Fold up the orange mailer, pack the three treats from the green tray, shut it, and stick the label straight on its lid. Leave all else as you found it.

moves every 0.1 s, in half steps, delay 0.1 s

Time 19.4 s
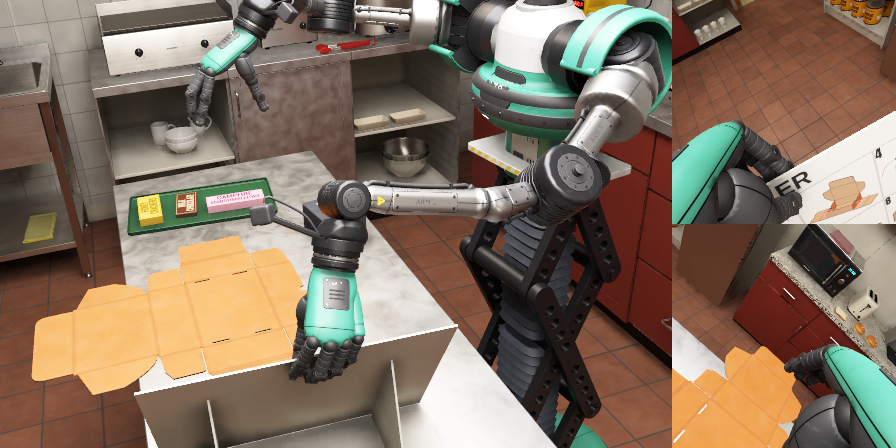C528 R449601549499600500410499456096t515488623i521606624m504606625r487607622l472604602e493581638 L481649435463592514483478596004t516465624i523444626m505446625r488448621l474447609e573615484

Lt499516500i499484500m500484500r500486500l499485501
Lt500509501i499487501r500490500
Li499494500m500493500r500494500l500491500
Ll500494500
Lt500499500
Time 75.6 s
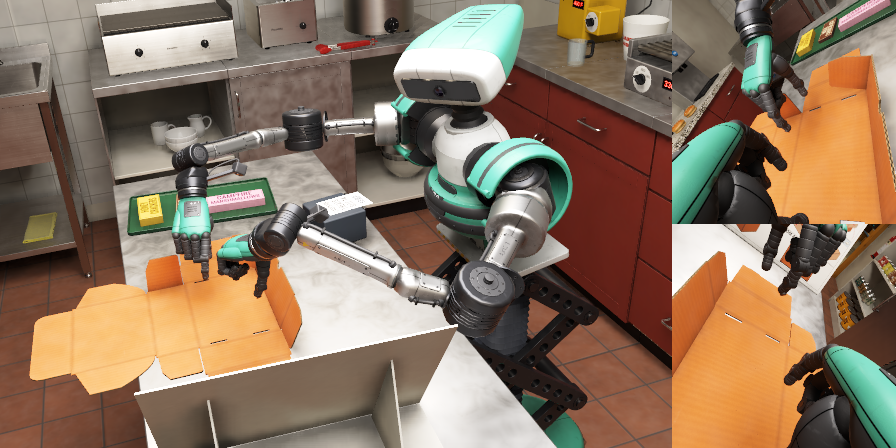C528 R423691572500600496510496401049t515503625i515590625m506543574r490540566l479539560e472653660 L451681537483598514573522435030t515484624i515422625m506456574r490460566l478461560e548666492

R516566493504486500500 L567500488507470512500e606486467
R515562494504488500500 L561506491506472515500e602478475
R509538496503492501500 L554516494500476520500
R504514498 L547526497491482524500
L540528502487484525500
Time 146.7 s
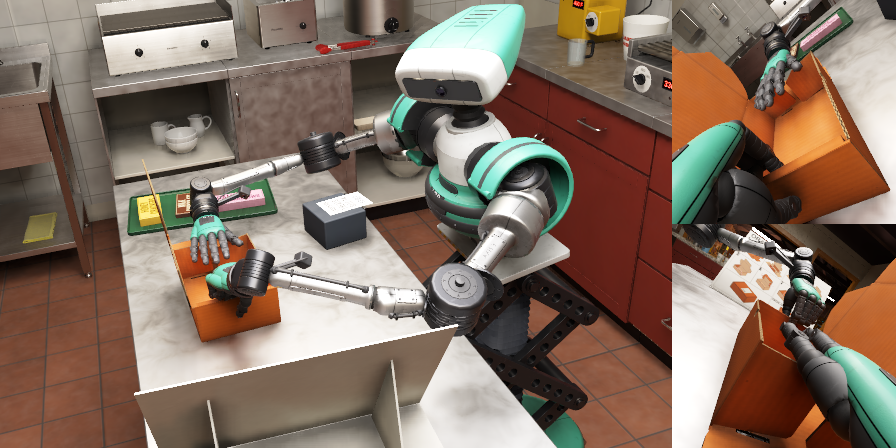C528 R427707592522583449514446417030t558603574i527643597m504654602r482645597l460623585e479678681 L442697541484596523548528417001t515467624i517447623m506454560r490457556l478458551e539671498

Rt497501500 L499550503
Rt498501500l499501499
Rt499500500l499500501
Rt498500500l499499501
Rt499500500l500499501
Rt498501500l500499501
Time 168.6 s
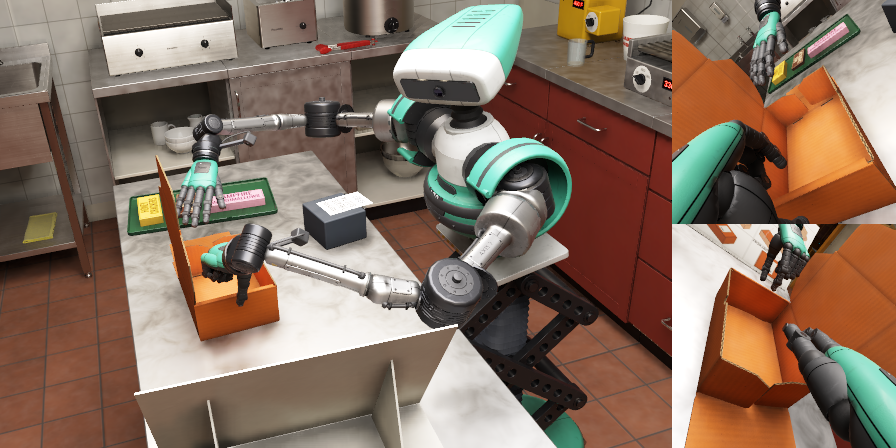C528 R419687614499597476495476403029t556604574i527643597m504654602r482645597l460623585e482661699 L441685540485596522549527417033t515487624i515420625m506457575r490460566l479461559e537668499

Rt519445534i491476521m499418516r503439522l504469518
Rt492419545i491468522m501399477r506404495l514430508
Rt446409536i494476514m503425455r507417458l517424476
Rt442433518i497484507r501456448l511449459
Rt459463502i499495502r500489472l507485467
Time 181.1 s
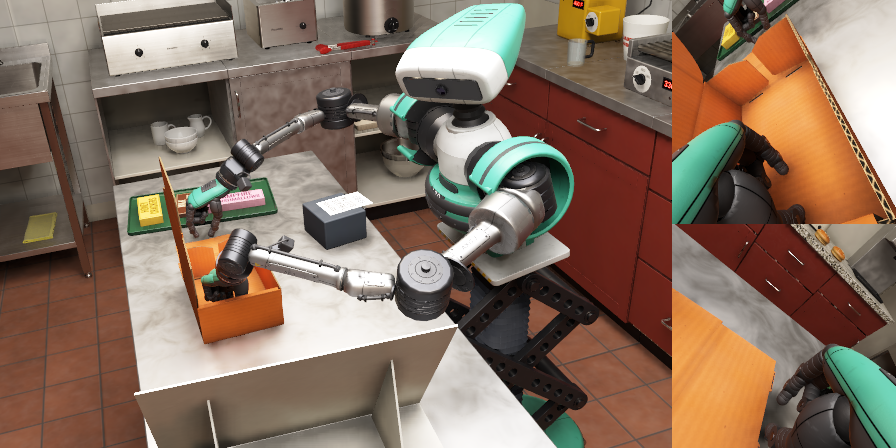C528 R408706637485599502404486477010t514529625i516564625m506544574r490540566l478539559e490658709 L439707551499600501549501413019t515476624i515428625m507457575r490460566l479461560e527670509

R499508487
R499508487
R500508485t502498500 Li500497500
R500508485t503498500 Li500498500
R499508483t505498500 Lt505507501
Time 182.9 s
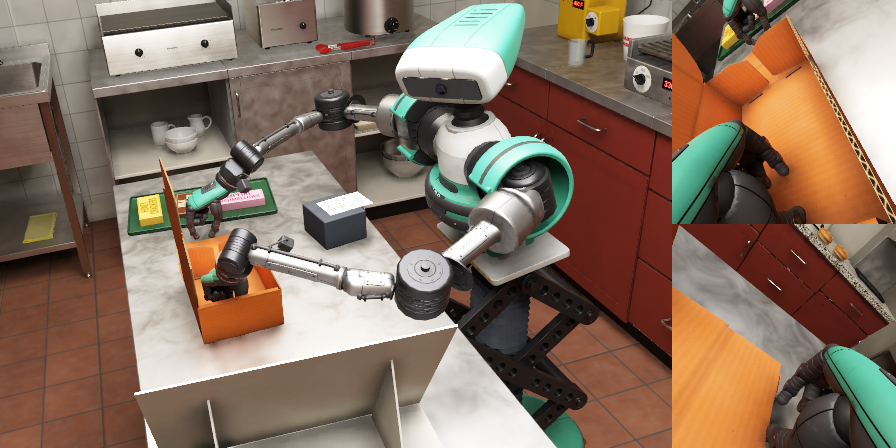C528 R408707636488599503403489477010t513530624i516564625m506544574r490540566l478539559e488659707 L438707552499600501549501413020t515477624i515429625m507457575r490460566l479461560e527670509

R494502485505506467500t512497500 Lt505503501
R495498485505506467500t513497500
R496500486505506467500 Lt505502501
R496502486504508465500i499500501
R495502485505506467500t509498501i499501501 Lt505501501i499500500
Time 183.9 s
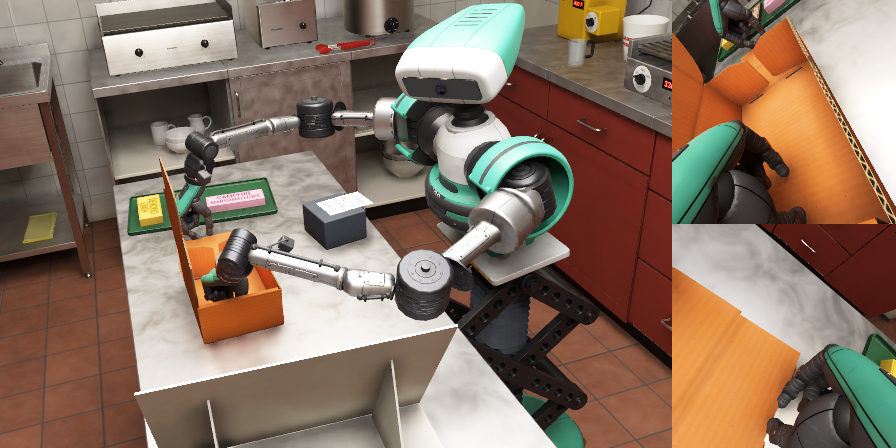C528 R408706635533594512409535476002t516535623i516561625m506544572r490540564l479539557e478657690 L439707552499600501549501413019t514478624i515430626m507457575r490460566l479461560e527670509

R500498485491476500500r500500502e507498510
R500498485488478503500t500495501i500505501e506498513 Lt506499501i500500499
R500498485486478504500m500500501r500501501l500500501 Lt506498501
R501496487480486509500i500502500
R501490488473494512500
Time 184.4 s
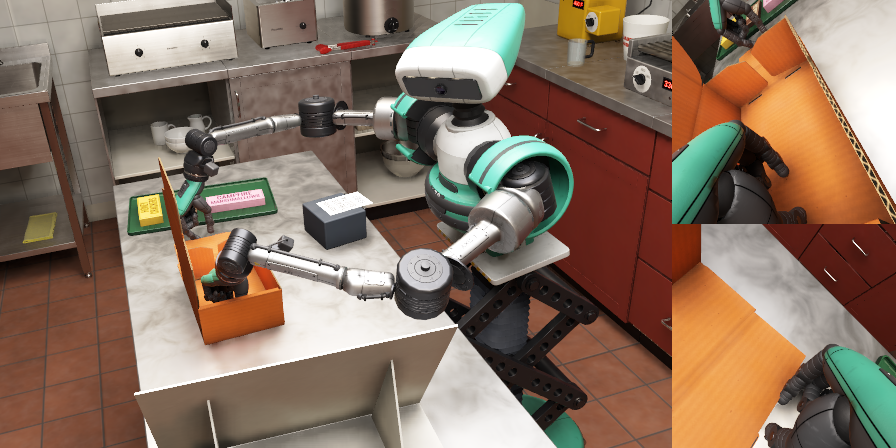C528 R408705636530595511415531457011t515529624i515566626m506544574r491540565l479539559e479657692 L439707551499600500549500413020t515479625i515430625m507457575r490460566l479461560e527670509

R503484488467500510500i500501500 Lt505497500
R504482485467502504500 Lt505496500i500500501
R503480477466502493500
R504476470466502487500
R508478459469502483500 Lt505495500
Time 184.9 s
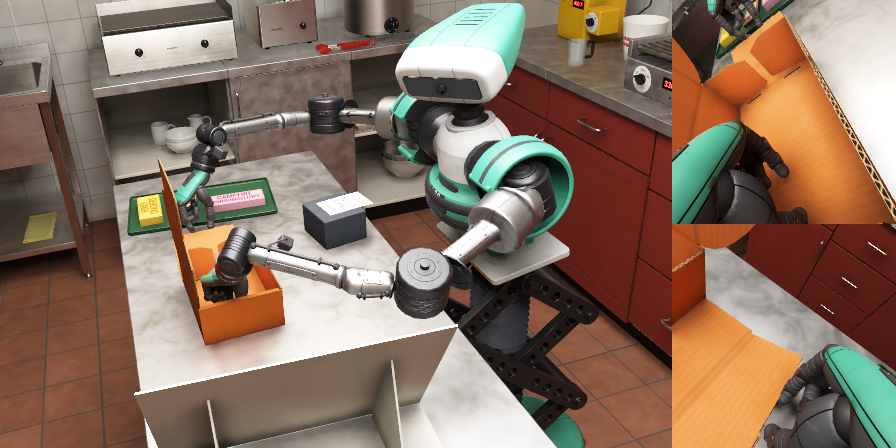C528 R408701634524596485414514452011t515528625i515564625m506544574r491541566l479539559e484660702 L439707551500600499549500413020t515479625i515431625m507457574r490460566l479461560e527670509

R512480453475502483500 Lt505494500i500499501
R510492458485500487500
R506508473495498493500 Lt505493499i501498500
R504524483494506501500i500506501
R504528489490516507500t500498500i500505501
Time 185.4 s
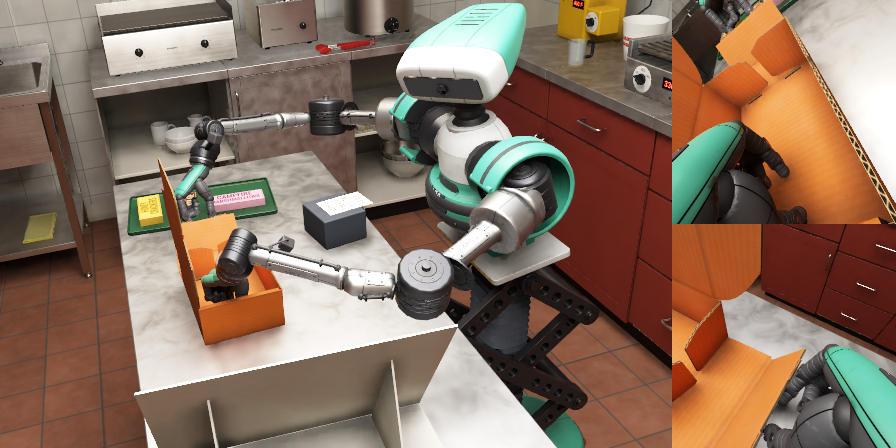C528 R411695627533589467414514451011t515529625i515565625m506544574r491541566l479539559e484661701 L439707551499600500549501413019t515477625i515430626m507457574r490460566l479461560e527670509

R511532491487520510500i500505500 Lt504495500
R512534488486520508500 Li500501500
R512538484492512501500e514502518 Lt504494500
R510540478498502496500i500499500 Li500502501
R508530474 Lt504494500
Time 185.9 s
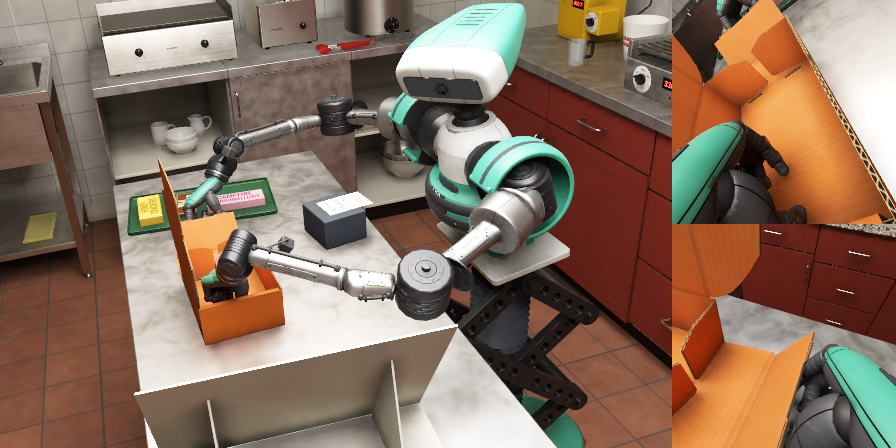C528 R414703624522586455407504464016t515527625i515571626m506544574r491541566l479539559e490663709 L439707551499600500549501413019t516477624i515429625m507457575r490460566l479461560e527670508

R508522474503498497500i500498500
R506514478i500498500
R501508482i500498500 Lt503492499
Ri500498500 Li500501500
R498504495 Lt503492499
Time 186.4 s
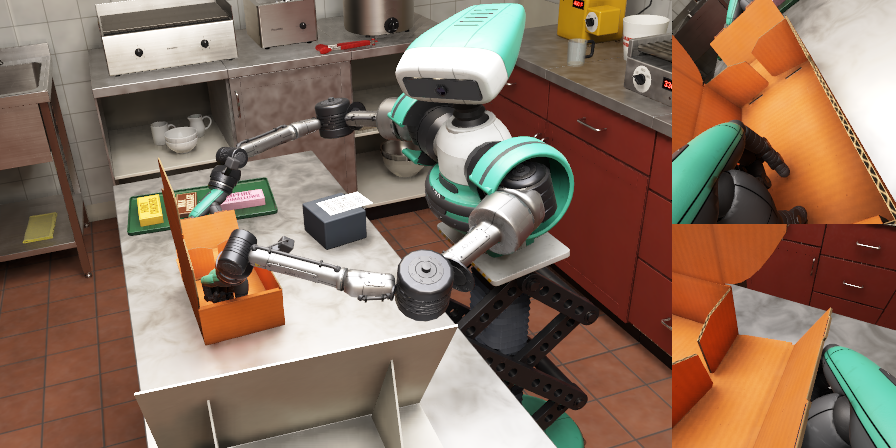C528 R417707618524586455407506463014t515527625i515568626m506544574r491541566l479539559e489664707 L439707551499600501549501413019t516478625i515430626m507457575r490460566l479461560e527670508

Rt500499500
Lt503491499
hold
R490496498500498500500i499499499
R487486499 Li501501499
R488478497
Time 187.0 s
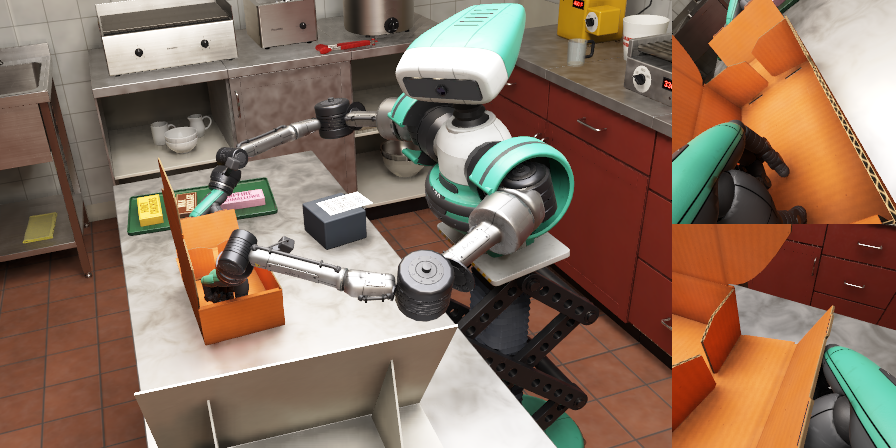C528 R417706618524586455408506462015t515526625i515567626m506544574r491541566l479539559e489664707 L439707551499600501549501413019t515477625i515430626m507457575r490460566l479461560e528670508

R492474492503500501500i500501500 Lt503490499
R500466485506496504500
R505462481509492505500t500498500i500503501
R507464477510486509500t501495499i500506500 Li500503500
R507470477511480515500t501494499i501506500
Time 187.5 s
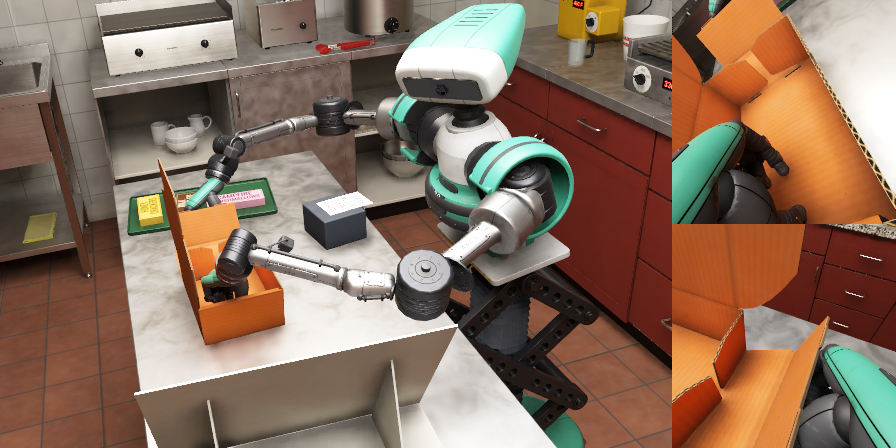C528 R417698616523588459409505460016t515525624i515568625m506544574r491541566l479539559e487662705 L439707551500600500549500413019t515477624i515429625m507457575r490460566l479461560e527670508

R507478482510476518500t500496500
R505484487510474518500t500499500i501503500 Li500503500
R505490487510472518500i500502500 Lt502490499
R505492487508470518500t500497500i500504500 Li500504500
R505492487507470516500t500494500i500507500
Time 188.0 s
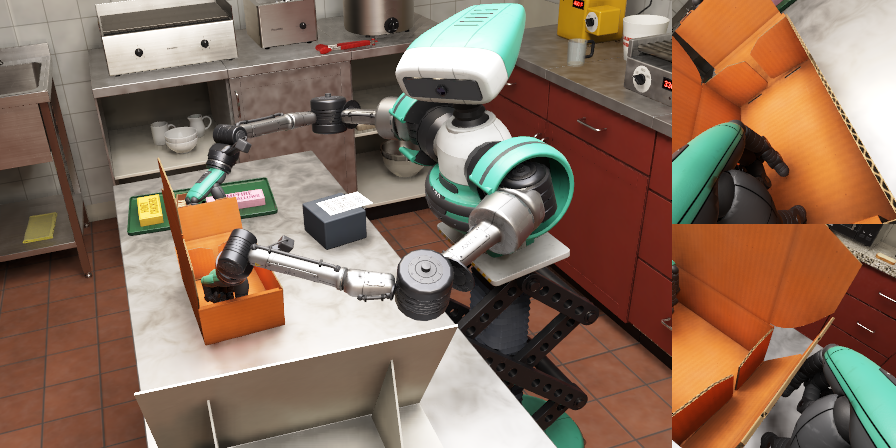C528 R420691612516595471419496441024t515520624i515575625m506544574r491541566l479539559e486660703 L439707551500600500549500413019t515477625i515429625m507457575r490460566l479461560e527670508

R505492487507470516500i501507500
R505494487507470516500i501505500e496492495 Li501503500
R503494488505470515500 Lt503489498
R503494486505468515500
R503496486506468513500i500500501
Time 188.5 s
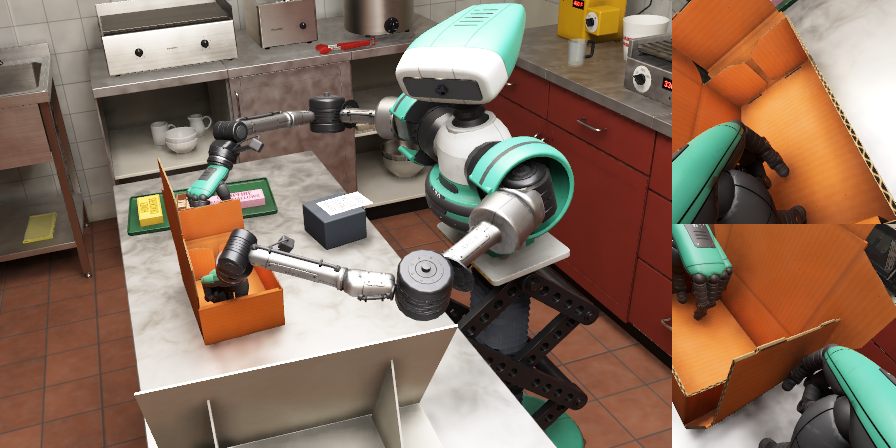C528 R422688610507598481440489421033t515515624i515583625m506544574r491541566l479539559e485659702 L439707551499600500549501413019t515477625i515430625m507457574r490460566l479461560e527670508

R503498481505468511500i500499500 Li501504500
R501498478504468509500i500498500
R498498477503466507500i500498500
R498498475501466508500
R498500475501466508500i501499500 Lt502488498
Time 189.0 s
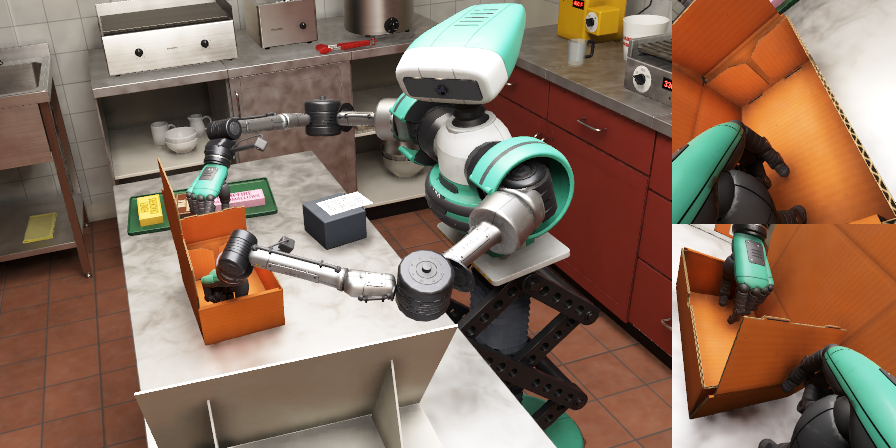C528 R423687606501599486467487406033t515514624i515580625m506544574r491541566l479539559e481660697 L439707551499600501549501413019t515477624i515430626m507457574r490460566l479461560e528670508

R496502476502466505500
R496504471501466502500
R499508468501468502500i501506501
R502518464500468500500i501510502 Lt502487498i501503499
R503528462499468498500i501516502e484504454
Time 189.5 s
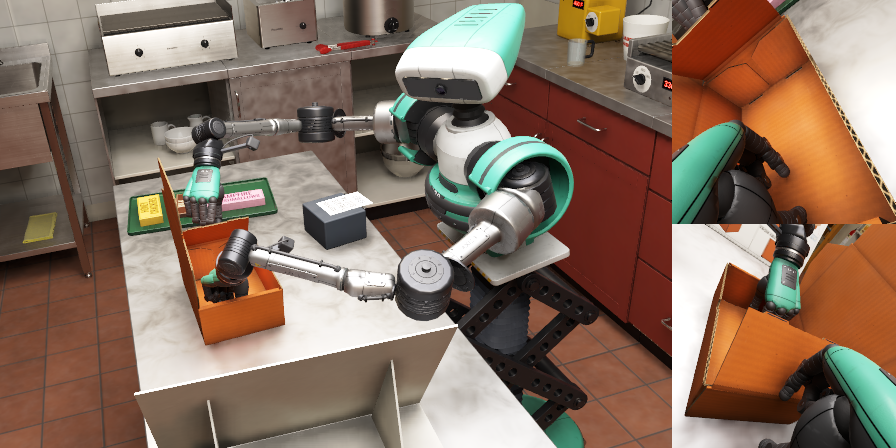C528 R423686601499599487496487401027t515514624i515568624m506543574r491541566l479539559e477661688 L439707551499600501549501413019t515478625i515431626m507457574r490460566l479461560e528670508

R505542463504470498500i500521503
R504554470508476499500t500503500i499517503 Lt502486498i500502500
R495546483511486500500i499500500
R492526492t500511499i500482498m500500499r499500499l500500499 Lt503487498
R492518497506498499500t500507500m500500497r499500498l500501498 Lt503488498i500503500
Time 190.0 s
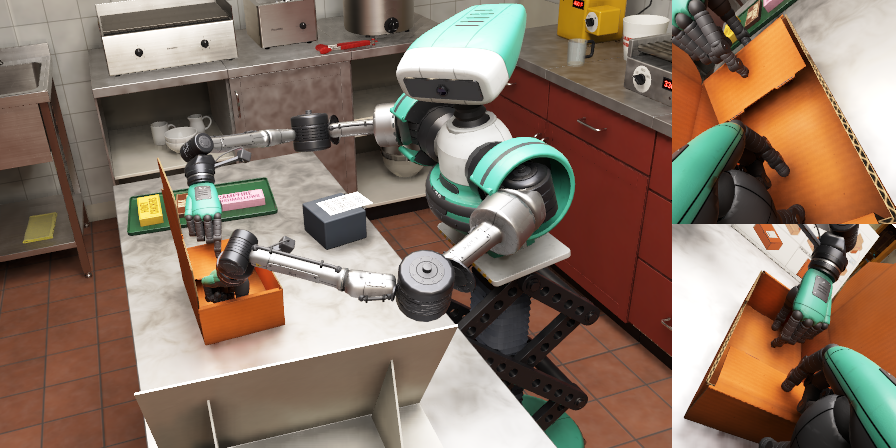C528 R424692593502599489519489402030t515516624i515580626m506544574r491541566l479539559e474662677 L439707550499600501549501413017t514476624i515430625m507457575r490460566l479461560e528670508

R492516497506498499500i501490499r500500497
R492518497516498502500i501493499m500500498l500501498
R494520496527498506500m500500499
R494522496534498507500m500500499
R493520494536498506500i500503501m500500502r500500502l501499503 Lt504488498
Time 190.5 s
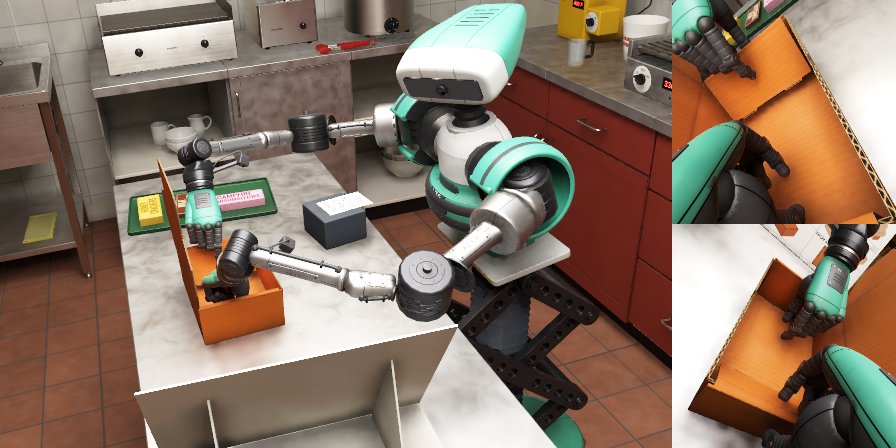C528 R424695593499600501521501402018t515523624i515568624m507543571r490541563l478540557e473661672 L439707551499600501549501413017t514476624i515430625m507457575r490460566l479461560e528670508

R493522494536498506500t500499500i500504501
R493520494534500507500t500501500m500500504r500500503 Lt504489498
R492516497525500507500t500504500l500500501 Li499503500
R491510500517502504500i499500500
R492508501512502501500t500504500
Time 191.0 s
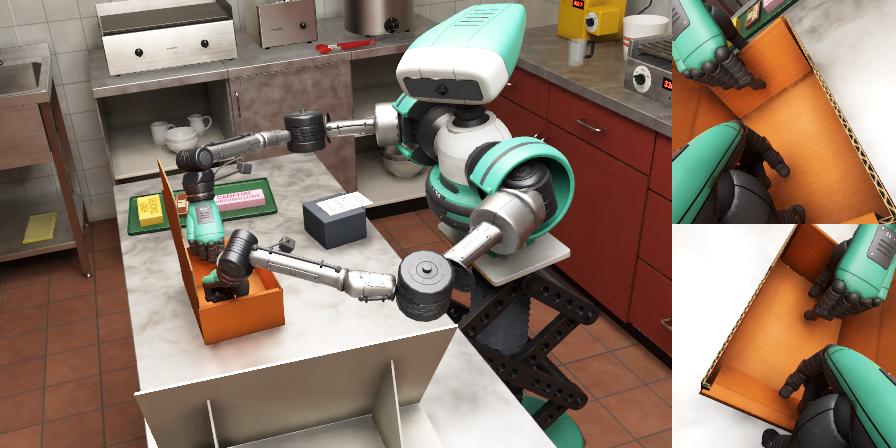C528 R424699593493595529521530407019t515524624i515572625m507543574r490540566l479539560e472656662 L439707551499600501549501413017t514476624i515430625m507457575r490460566l479461560e528670508

R492508501512502501500t500503500
R492510501510502502500 Li500502500
R492510501510502502500t499503500 Lt505488498i500501500
R492508501507502501500
Rt500502499i501494499
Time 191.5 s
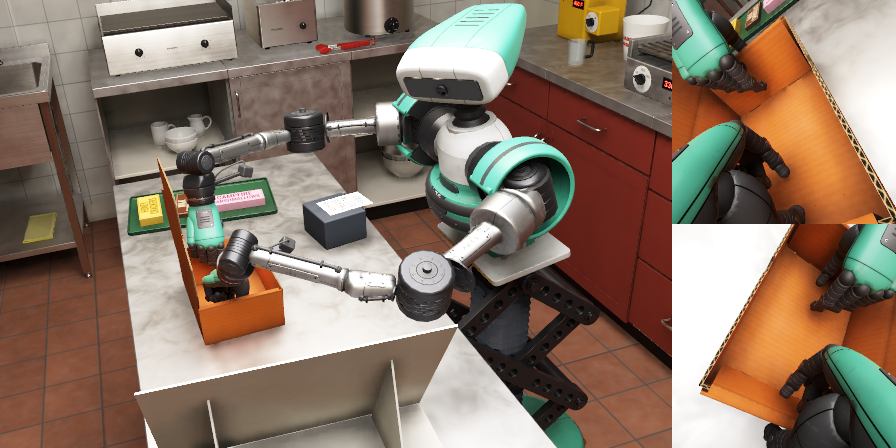C528 R423699593491592538519539410015t515529624i515573625m507543574r490540566l479539560e472654659 L439707551499600501549501413017t514476624i515431626m507457575r490460566l479461560e528670508

Rt501505499i501491499m500500498r500500499l500500498
Rm500500497r500500498
Ri501492499 Lt505488498
Rt501505499i501492499m500500498r500500498l500501498
Rt501506498i501490498m500500498r500500498 Lt506489498
Rt501507498i501489498
Rt500507498i501488497m500500498r500501498l501500499 Li499501499
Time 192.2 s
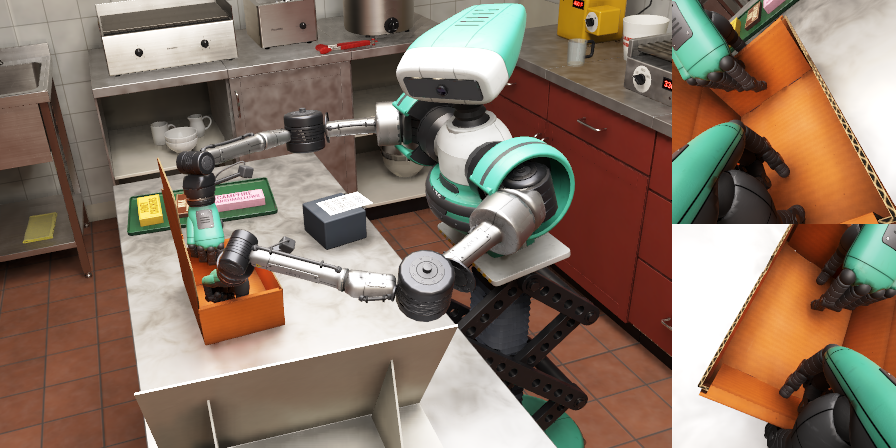C528 R423699593491592539518540410012t516531623i515573625m507543570r490540563l478540557e472654658 L439707551499600501549501413017t514476624i515431625m507457575r490460566l479461560e528670508

Rt500508498i501487497 Li499500499
R493508503502500499500t501509498i502486497l500500499
R493506503491500495500t501510497i502485497m500500499r499500499l500500499
R492504506480500494500t501511497i502484497e501506532
R493504505489500496500t501512497i502483496m500501499r500500499l500500499 Li500501501
R495506502507500501500t502513496i502483496m500500499 Lt505491499
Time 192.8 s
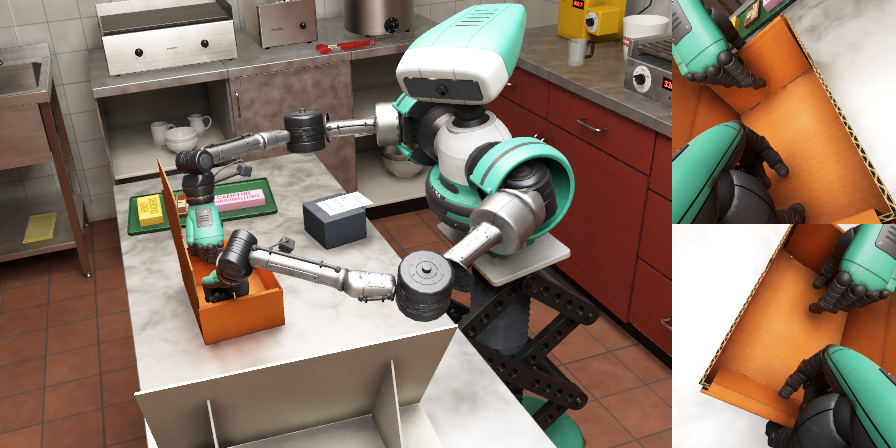C528 R423699593493595532519533407010t516532623i516570625m507544568r490541561l479540555e472655662 L439707550500600500549500413016t515475624i515430624m507457575r490460566l479461560e527670508

R494508496517500504500t502515495i502483495m500500498r500501499
R494510496519500503500t502516495i502481495r500501499l501501499 Lt503494500
R494510501514502503500t502518494r500501499 L500542500
Rt502520493i502480494r500500499 Lt502496500i500499501
hold
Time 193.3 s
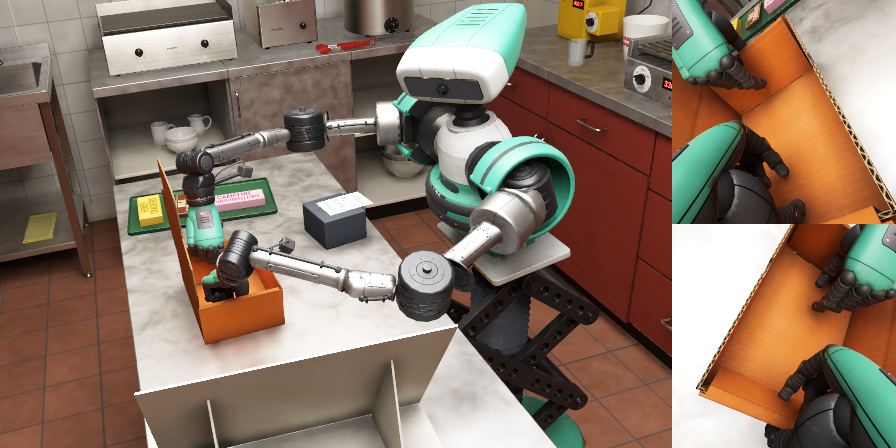C528 R423699593491592539519540410011t515531623i515569625m507544566r490542560l479541554e472653658 L439707551499600501549502413013t517472624i515431625m507457574r490460566l479461560e528670508

R492510501t503522492i503478493m500501499r500500499l500500499 Lt502497501i501499501
Lt502498501
Rt504522492i504478493m500501498r500500498l500500499 Lt501499501i501498501
R495508498t503522492i504478493
R496514495t503523491i504479493r499500499l500500499 Lt499500500i500497500
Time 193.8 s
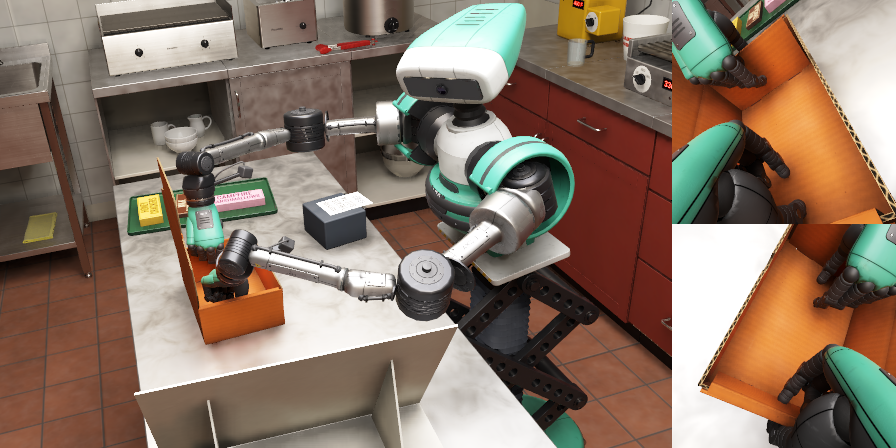C528 R423699594491591540518541411005t516535622i516564624m507545565r490542558l479541553e472653658 L439707551499600501549501413013t517473625i515432626m507457574r490460566l479461560e527670508

R496520495t503525490i503480493m500500499 Lt499501500
R498524495t503527489i502483493r500501500l500501499 Li500496500
R498526495t503528488i501483493r500501500 Lt499502500
R496530495t504527489i501485493m500500499
R496530495t503526489i502482492 Lt500502501
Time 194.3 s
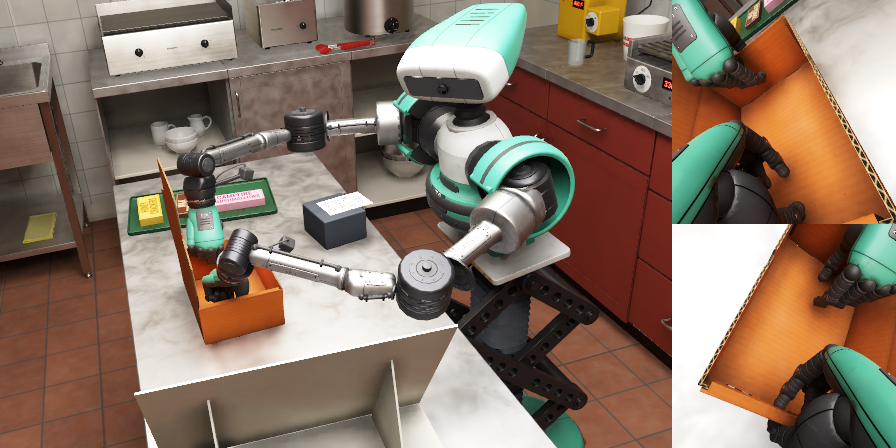C528 R423700594491591540517541411000t515536622i517556622m507545564r490543556l478542551e472654658 L439707551499600501549501413015t516474624i515431625m507457575r490460566l479461560e527670509

R496532495 Lt500502501i500497501
Li500497501
R494532496505500498500 Lt500503501
Lt501503501
Lt501504501
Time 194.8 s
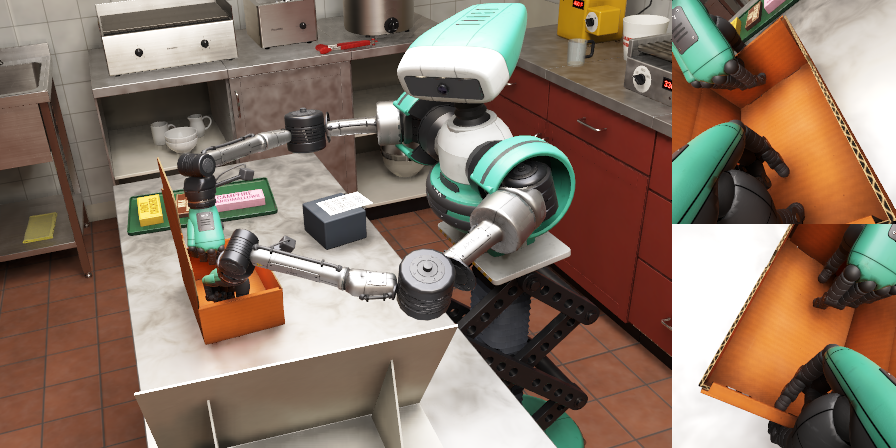C528 R423701594491592539518540410000t514534622i517555622m507545563r490544555l478542551e472655658 L439707551499600501549501413016t515474624i515430625m507457575r490460566l479461560e528670509

hold
R492506497499500498500t503524491i502488495
R493506499489500494500t503518494i501493497 L498544495t501505502i500496501
R494504501477502493500t502514496i500497499r500499500
R495494502470502491500t502511497i500501500
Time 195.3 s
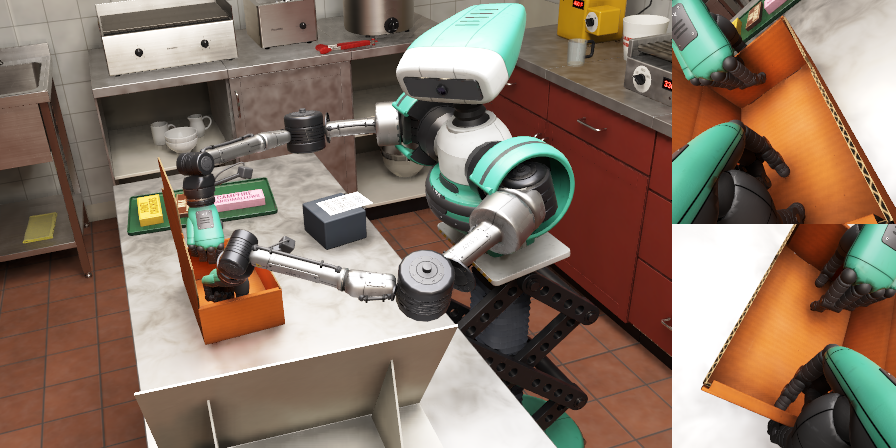C528 R423700594492594533520534408001t515533623i517554621m507545563r490544556l478542551e472655661 L439707551499600501549502413016t515474624i516430625m507457575r490460566l479461560e528670508

R493486503467502490500t502510498i500505502 Lt500506502
R493480505465502489500t502510498 Lt500507502
R492478506461504491500t502509498i500504502 L500544496t500508502i499497501
R490482507461504491500i499502501m500499499 Lt500509502
R494494501471502493500t501509498i499499500m500499499
